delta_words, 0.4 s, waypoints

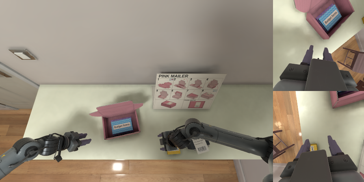R 152 821 7, -23 97 -6, -14 3 99, 63. L -293 792 26, 46 87 16, 71 -25 -66, 36. Base. Head -12 68. Camera 928, 0 92 38, 100 0 0

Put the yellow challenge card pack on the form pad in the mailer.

R right 79 down 13 near 39 cw 2 L right 0 B500500500
